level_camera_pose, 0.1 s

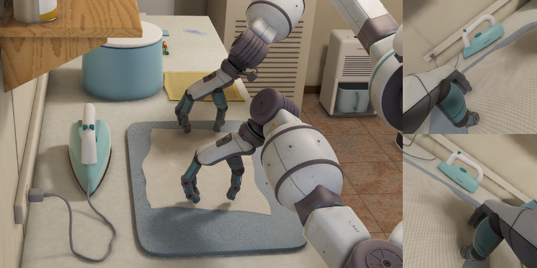R 50 811 1618, 0 100 0, -100 0 -7, 61, tips 21 17 153, 30 99 155, 6 99 155. L 76 811 1275, 0 100 0, 100 0 7, 62, tips 21 -17 153, 30 -99 155, 6 -100 154. Camera 851, 3 46 89, 100 -6 0
R513703654500600500400500493061t500500500i500500500m500500500 L519703569500600500600500507062t500500500i500500500m500500500

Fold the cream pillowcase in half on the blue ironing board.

R512705654500600500400500494062t500499500 L519704569500600500600500507063t500501500
